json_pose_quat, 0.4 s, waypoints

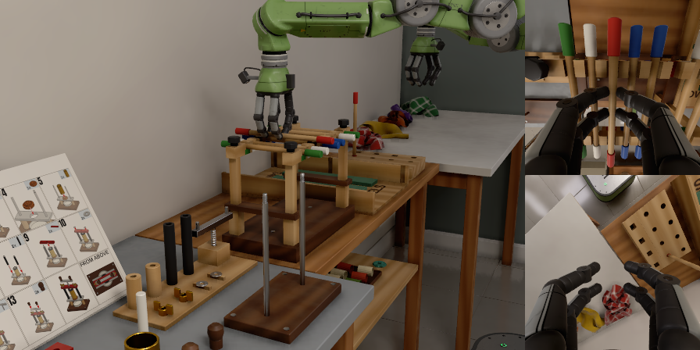R 504 -347 1038, 1 3 -100, 56 83 3, 33, tips 18 -25 147, 18 25 147, -18 24 146, -18 -25 147. L 597 527 1016, 1 0 -100, 0 -100 0, 6, tips 18 11 146, 18 -11 146, -18 -11 147, -18 11 147. Base. Camera -85 1771 1301, 48 -84 -26, -87 -49 -2
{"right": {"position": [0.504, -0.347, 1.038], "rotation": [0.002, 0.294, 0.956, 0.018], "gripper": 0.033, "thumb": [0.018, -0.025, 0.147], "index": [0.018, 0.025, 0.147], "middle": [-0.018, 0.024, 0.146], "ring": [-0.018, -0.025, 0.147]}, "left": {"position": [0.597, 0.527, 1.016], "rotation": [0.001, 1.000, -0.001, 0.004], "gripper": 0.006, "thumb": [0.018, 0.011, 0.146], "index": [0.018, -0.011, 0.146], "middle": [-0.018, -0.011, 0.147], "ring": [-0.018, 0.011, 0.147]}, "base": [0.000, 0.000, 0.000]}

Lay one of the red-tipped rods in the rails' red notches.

{"right": {"thumb": [0.018, -0.025, 0.146], "middle": [-0.018, 0.023, 0.147], "ring": [-0.018, -0.024, 0.147]}, "left": {"position": [0.597, 0.527, 1.000], "rotation": [0.002, 1.000, -0.001, 0.007], "gripper": 0.000, "thumb": [0.018, -0.001, 0.141], "index": [0.018, 0.006, 0.139], "middle": [-0.018, 0.007, 0.138], "ring": [-0.018, -0.008, 0.138]}}
